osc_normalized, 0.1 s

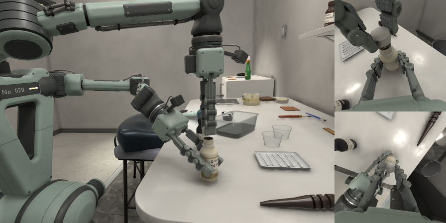R 714 -93 138, 0 0 -100, 22 -97 0, 27. L 715 -94 44, 73 -36 -58, -44 -90 0, 40. Camera 723 -550 267, -21 95 -21, 98 21 -6

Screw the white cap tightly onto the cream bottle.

[0.000, 0.000, -0.009, 0.000, 0.000, 0.000, 1.00, 0.000, 0.000, 0.000, 0.000, 0.000, 0.000, 0.98]
